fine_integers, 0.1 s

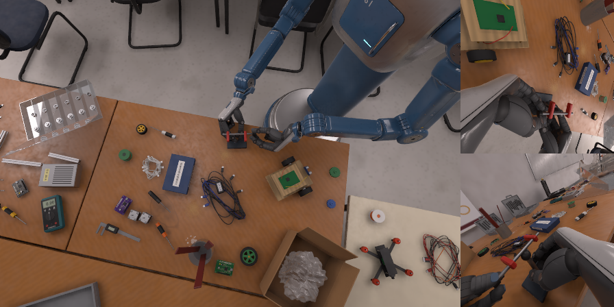R 635 -40 817, 20 84 -50, 97 -23 1, 7, tips 21 50 176, 34 76 178, 9 79 177, -15 61 80, -31 59 72. L 565 10 887, 52 -82 -25, -27 -43 86, 11, tips 22 -51 176, 34 -83 178, 9 -83 177, -14 -57 91, -30 -56 82. Camera 869 260 1977, -14 -21 -97, -83 55 0
63526,-4016,81706,-17938,-14251,-10394,686,2144,4961,17609,3365,7635,17786,884,7920,17728,-1462,6081,7968,-3105,5923,7218,56497,1037,88730,18830,817,7258,1101,2170,-5052,17569,3394,-8311,17823,902,-8255,17688,-1366,-5720,9127,-3007,-5584,8227

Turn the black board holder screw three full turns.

63556,-4018,81716,-17940,-14234,-10396,0,2408,6478,17076,3230,7052,17576,822,7056,17336,-1497,6129,7936,-3040,5916,7213,56419,969,88727,20143,-595,8622,0,2260,-5873,17399,3294,-7711,17623,898,-7980,17604,-1366,-5720,8727,-2907,-5684,7827
